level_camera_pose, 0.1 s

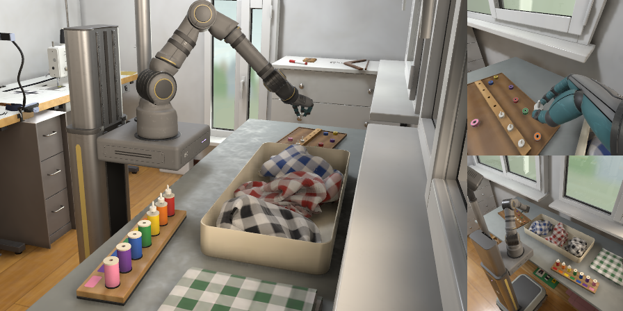R 257 412 1693, 5 79 61, 100 0 -8, 5, tips 14 26 104, 14 50 105, 6 38 53. Base. Camera 580, 1 32 95, 100 -2 0
R564603673505579561600500492005t500500500i500500500m500500500 B500500500

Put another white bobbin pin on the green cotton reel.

R562603668506579561600500491000t500505499i500495499m500500502
